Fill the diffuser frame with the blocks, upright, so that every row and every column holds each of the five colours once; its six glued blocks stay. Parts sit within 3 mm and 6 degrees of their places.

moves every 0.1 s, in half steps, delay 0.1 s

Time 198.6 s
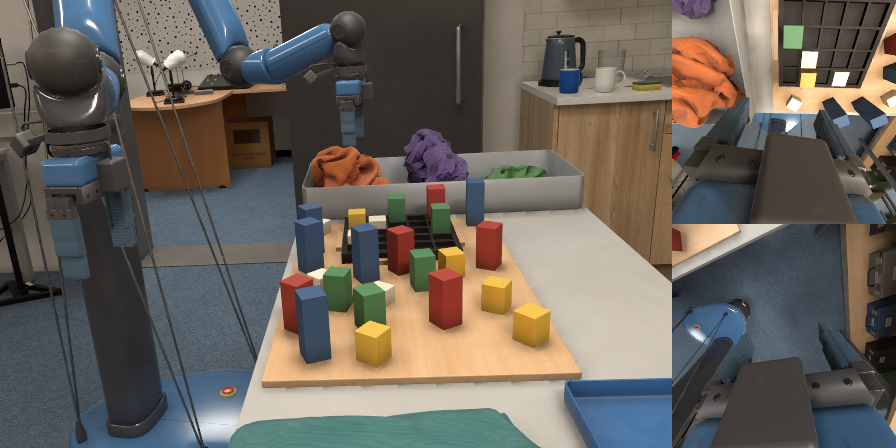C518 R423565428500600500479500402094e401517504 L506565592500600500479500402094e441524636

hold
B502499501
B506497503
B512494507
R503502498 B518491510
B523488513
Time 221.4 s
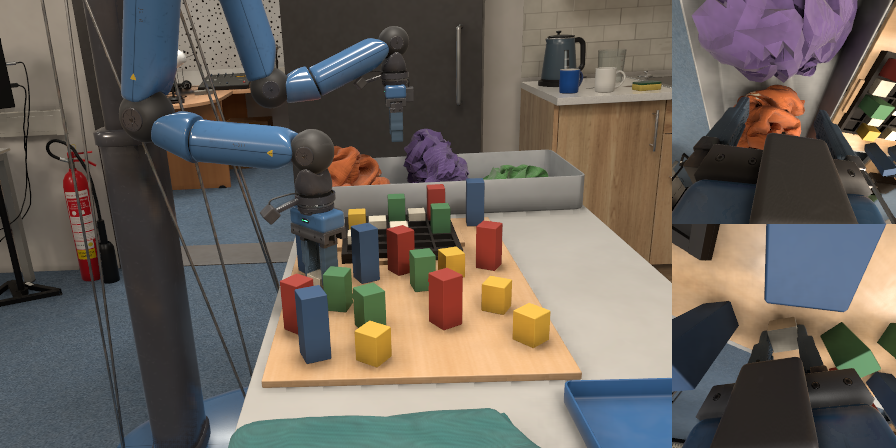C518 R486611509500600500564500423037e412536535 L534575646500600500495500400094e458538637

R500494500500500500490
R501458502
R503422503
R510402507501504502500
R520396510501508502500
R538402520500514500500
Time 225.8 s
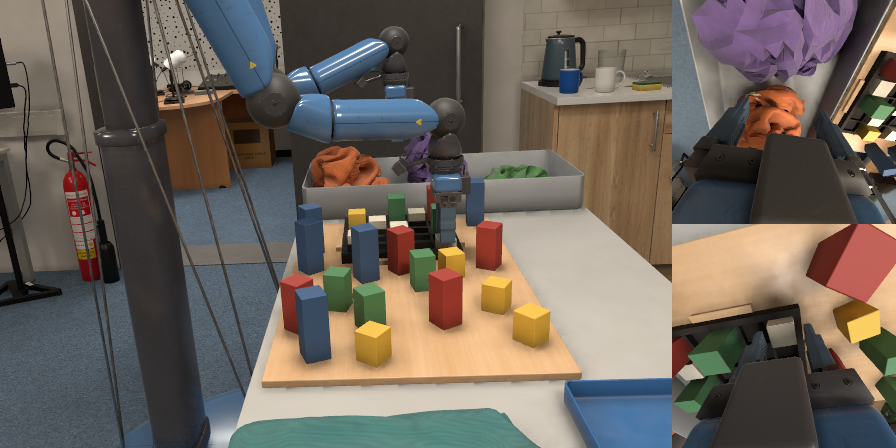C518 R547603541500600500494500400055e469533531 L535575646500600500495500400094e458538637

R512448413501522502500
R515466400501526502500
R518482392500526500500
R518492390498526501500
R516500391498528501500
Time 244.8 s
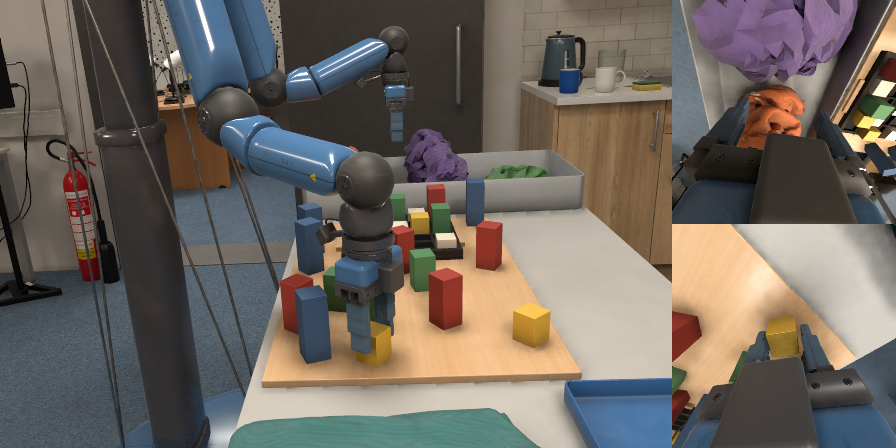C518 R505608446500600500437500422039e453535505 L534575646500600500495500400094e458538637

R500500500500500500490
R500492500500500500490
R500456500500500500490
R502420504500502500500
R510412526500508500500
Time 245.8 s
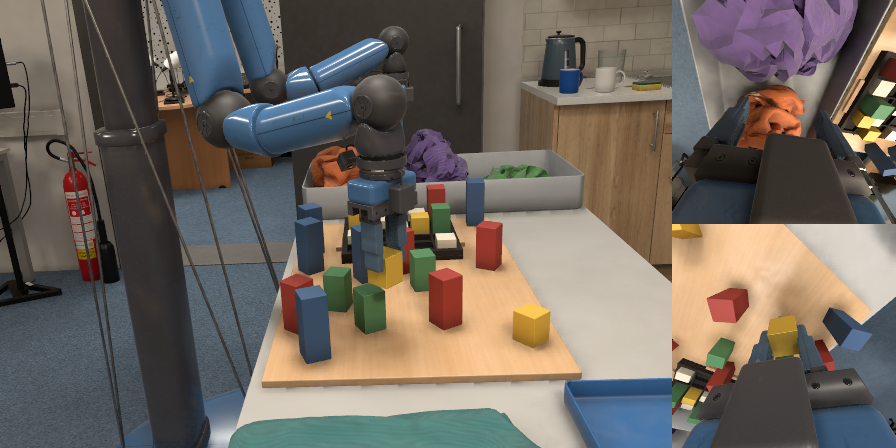C518 R513585465500600499425500434037e450537513 L534575646500600500495500400094e458538637

R542492604502526499500
R542494604502528499500
R542498604502526499500
R542500604502526499500
R542500604501526502500
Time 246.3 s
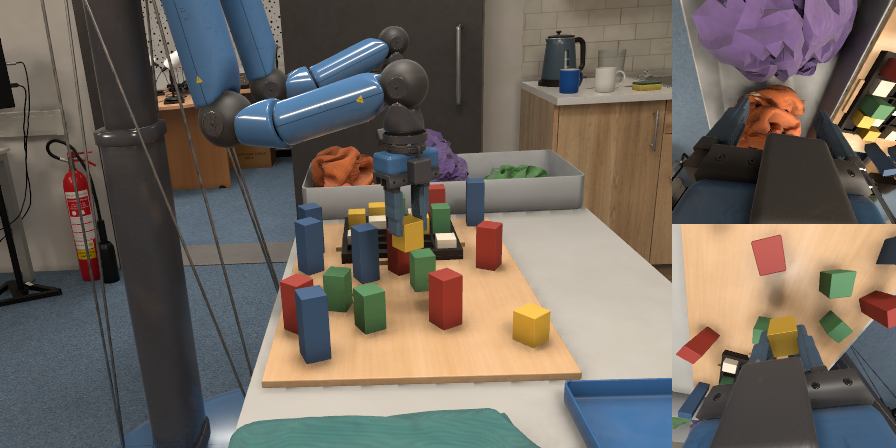C518 R523583491501600499412500452037e450538521 L534575646500600500495500400094e458538637

R543500606500526500500
R543502606502528499500
R540502605502528499500
R542500604502526499500
R542502604502526499500
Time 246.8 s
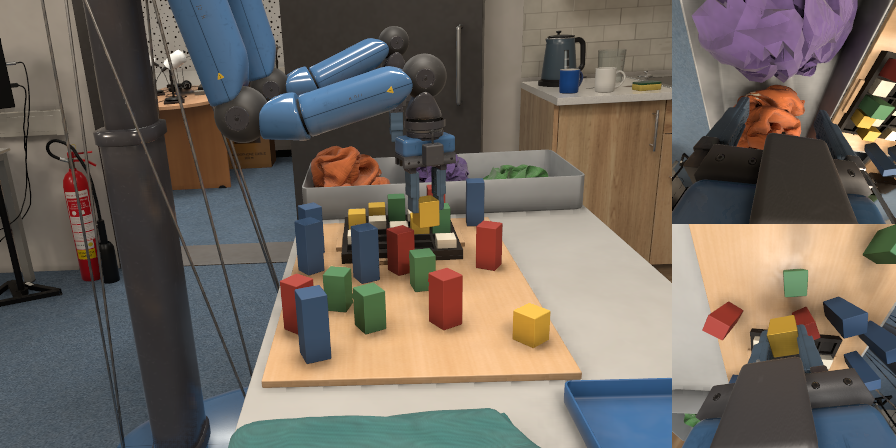C518 R536584522500600499402500479037e456537525 L534575646500600500495500400094e458538637

R542502604502526499500
R541504602502526499500
R538504595502524499500
R531504581502520499500
R517508545500512500500
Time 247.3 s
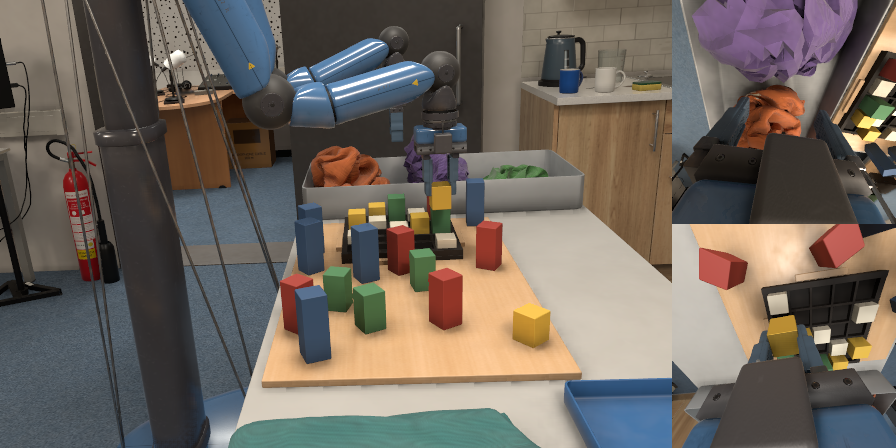C518 R546585547500600500400500500037e467533533 L535575646500600500495500400094e458538637

R507512515
R501508502
hold
hold
R500500500
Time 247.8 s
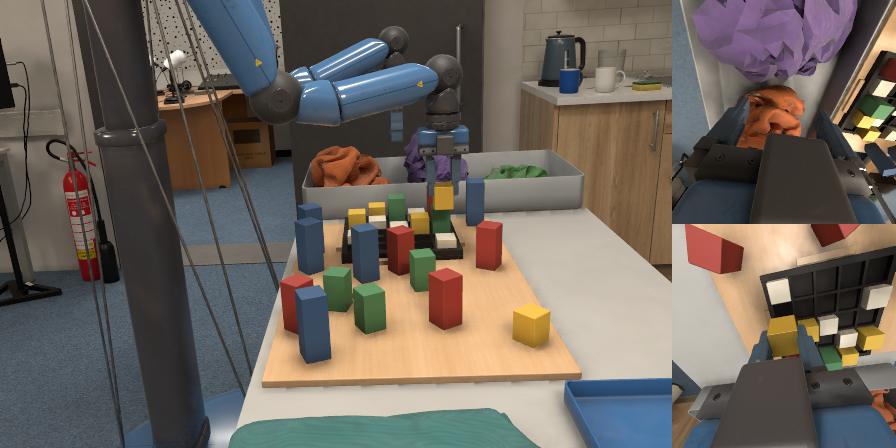C518 R548587553500600500400500506037e470532535 L534575646500600500495500400094e458538637

R500506500
R500530500
R498556501
R498566501
R500564500
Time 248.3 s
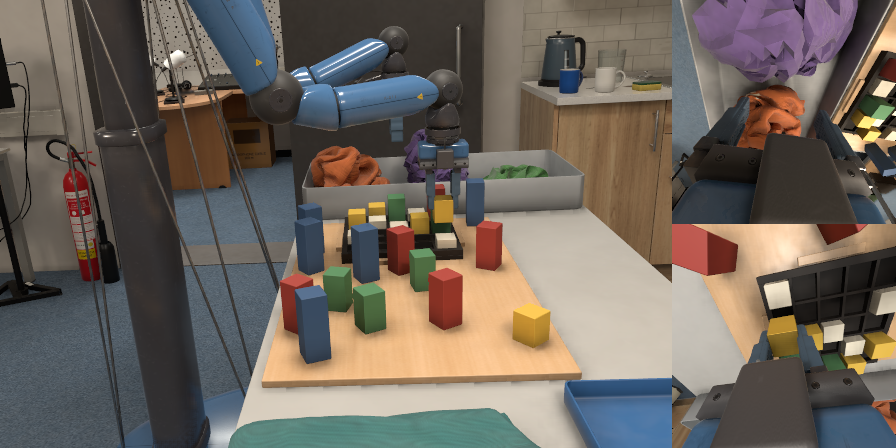C518 R548596553499600499400499506037e470532535 L534575646500600500495500400094e458538637

R500550500
R500534500
R500518500
hold
hold
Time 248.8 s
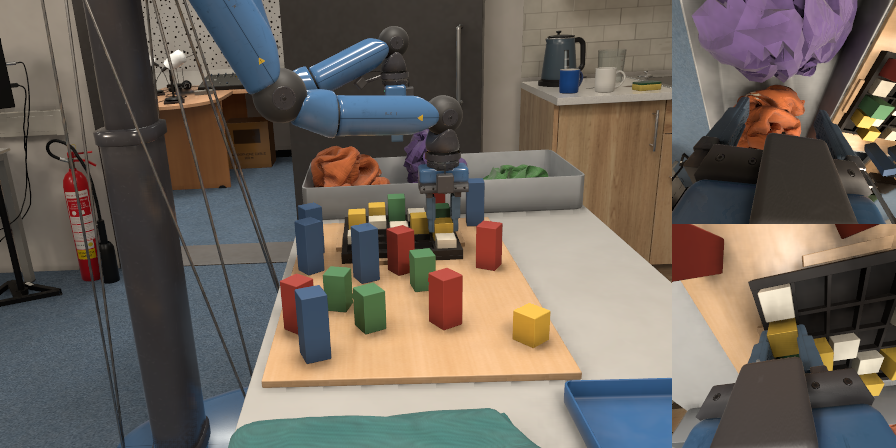C518 R548606553500600500400500505037e472531535 L534575646500600500495500400094e458538637

hold
R500502500500500500518
hold
hold
hold
hold
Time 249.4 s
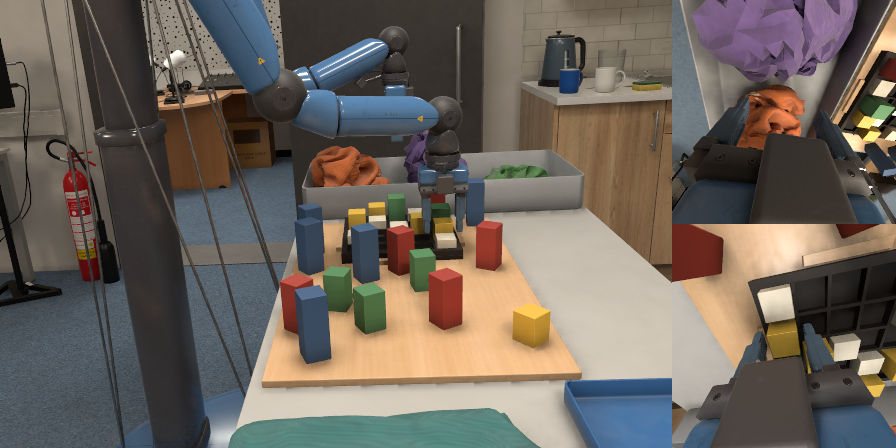C518 R548606553500600500400500506055e472531535 L534575646500600500495500400094e458538637

hold
R499492498
R500458487499496498500
R503424468497494499500
R506428438494488501500
R513448408490482502500
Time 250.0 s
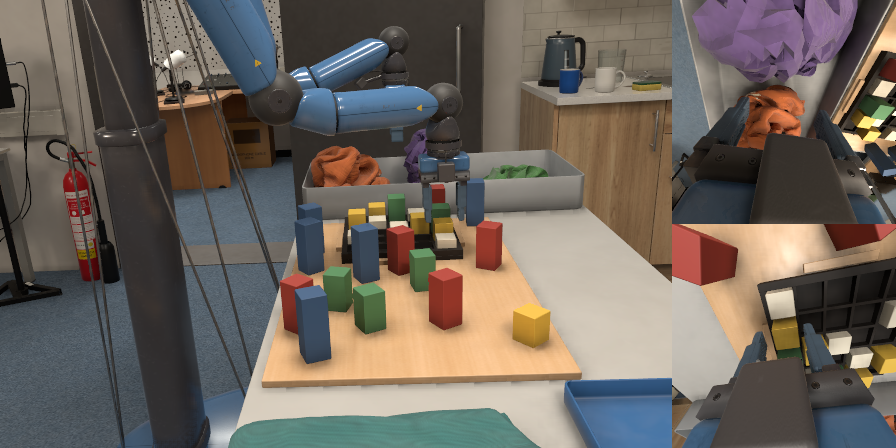C518 R548597550501600499400501503055e470532534 L535575646500600500495500400094e458538637

R515468394489480501500
R517484389488478499500
R516496387488478499500
R516502387488478499500
R516506387488478499500
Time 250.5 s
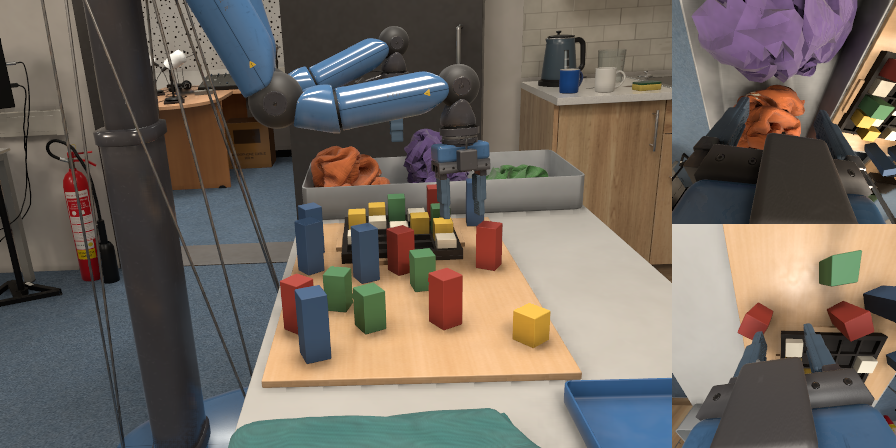C518 R552589521502599490401501483055e471532527 L535575646500600500495500400094e458538637

R517510389488478497500
R517512389487476495500
R517512389487476495500
R518512390489478496500
R518512390489478496500
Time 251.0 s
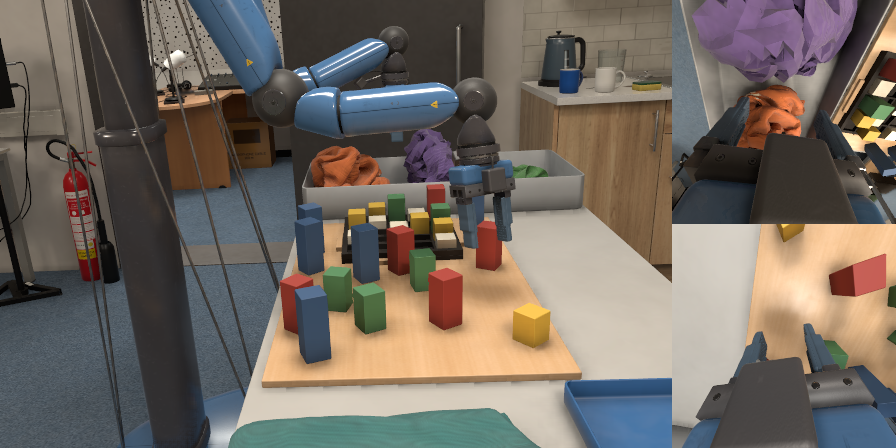C518 R557592490508598480408500462055e474530518 L534575646500600500495500400094e458538637

R518512390489478494500
R518512390490478492500
R517512395490480493500
R515512409491482495500
R510512447496488495500
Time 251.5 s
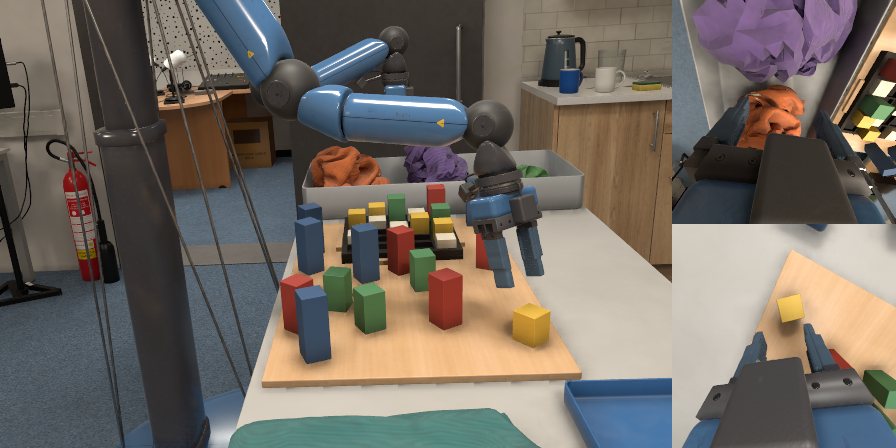C518 R562596460518595474417500444055e480525507 L534575646500600500495500400094e458538637

R503514483
hold
hold
hold
R501500502
